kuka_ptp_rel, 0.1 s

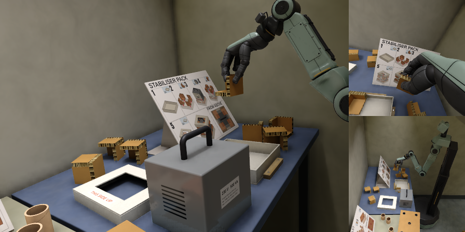R joints -3 7 142 17 -103 15, 514 121 259, 7 35 -93, 99 8 11, 11, tips 20 41 149, 31 71 150, 8 70 150, -13 50 73. Torso joints 689. Base. Camera -176 786 354, 84 -51 -22, -53 -84 -10

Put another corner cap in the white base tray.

PTP_REL {A1 -0.02, A2 0.02, A3 -0.05, A4 -0.02, A5 0.02, A6 0.00}
GRIP(0.0)
SET_base({forward -26.6, left 0.0, turn_left 0.01})
